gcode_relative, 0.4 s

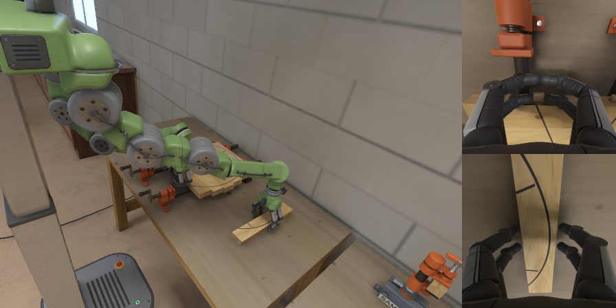R 611 -419 30, 1 0 -100, 2 -100 0, 65, tips 18 -41 147, 18 40 147, -18 40 147, -18 -41 147. L 402 -67 65, 0 0 -100, 0 100 0, 0, tips 18 8 130, 18 -5 130, -18 -16 131, -18 16 131. Base. Camera -71 -863 807, 59 62 -52, 77 -63 13

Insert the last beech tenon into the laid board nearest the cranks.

T1 G91 G1 X-0.3 Y-0.3 Z-2.5 A0.0 B0.0 C0.0 S52.2
T1 M100 (thumb) 0.0 5.4 -1.0
T1 M100 (index) 0.0 -6.9 -1.5
T1 M100 (middle) 0.0 -6.7 -1.0
T1 M100 (ring) 0.0 6.9 -1.0
T2 G91 G1 X-0.1 Y-0.1 Z2.2 A0.0 B0.0 C0.0 S32.0
T2 M100 (thumb) 0.0 14.8 1.4
T2 M100 (index) 0.0 -18.8 1.4
T2 M100 (middle) 0.0 -11.7 1.2
T2 M100 (ring) 0.0 11.0 1.2
